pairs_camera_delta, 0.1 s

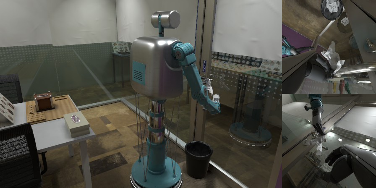R 651 58 1756, 38 20 90, 20 -97 13, 30, tips 15 24 124, 24 69 126, 7 70 125. L 603 -135 1856, 95 -16 26, -22 -95 22, 0, tips 13 -43 124, 21 -52 126, 4 -52 126. Base. Camera 1517, -2 -94 -34

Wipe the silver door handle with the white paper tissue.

R: position x=+0 y=+0 z=+0 grip=+1 thumb thumb_x=+0 thumb_y=+0 thumb_z=+0 | L: position x=-4 y=-7 z=-1 rotation rx=+4.7 ry=+0.1 rz=-5.0 thumb thumb_x=+3 thumb_y=-13 thumb_z=-5 index index_x=-1 index_y=+10 index_z=-4 middle middle_x=+1 middle_y=+5 middle_z=-2 | base forward=+0 left=+0 turn_left=+0.0
